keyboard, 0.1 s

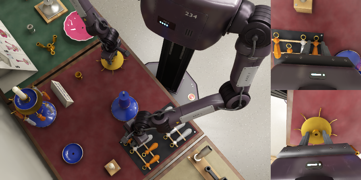R -93 1356 636, 0 100 0, -46 0 -89, 46. L -6 1361 229, -27 94 -21, -62 -1 78, 36. Base. Camera 1387, 1 95 33, 100 -2 0

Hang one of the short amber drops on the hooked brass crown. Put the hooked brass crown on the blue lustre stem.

R> f1 x40 L> x36
